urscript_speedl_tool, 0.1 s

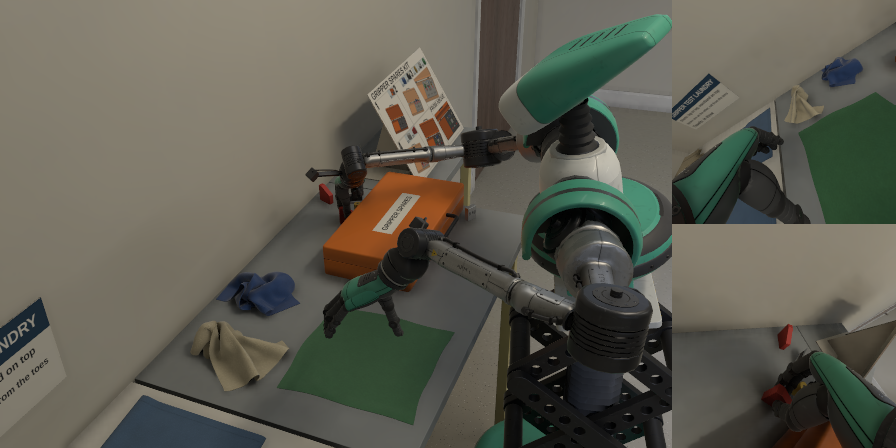R -37 1004 1742, 2 100 1, -17 -1 99, 9, tips 15 34 124, 24 58 125, 6 59 125, -10 40 61, -21 39 55. L -2 856 1070, 0 100 0, 97 0 -23, 96, tips 15 12 123, 21 -106 124, 4 -106 125, -13 -107 122, -28 -104 102. Base. Camera 1838, -3 51 86, 100 6 0

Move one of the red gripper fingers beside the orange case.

speedl(in_tool([0.000, 0.000, 0.000, 0.00, 0.00, 0.00]), a=5) # right
rq_move(255) # right
set_thumb([0.000, 0.000, 0.000]) # right
set_index([0.000, 0.000, 0.000]) # right
set_middle([0.000, 0.000, 0.000]) # right
set_ring([0.001, 0.001, -0.016]) # right
set_little([-0.004, 0.011, -0.011]) # right
speedl(in_tool([0.000, 0.000, 0.000, 0.00, 0.00, 0.00]), a=5) # left
rq_move(0) # left
set_thumb([0.000, 0.000, 0.000]) # left
set_index([0.000, 0.000, 0.000]) # left
set_middle([0.000, 0.000, 0.000]) # left
set_ring([0.000, 0.000, 0.000]) # left
set_little([0.000, 0.000, 0.000]) # left
set_base([0.000, 0.000, 0.00])
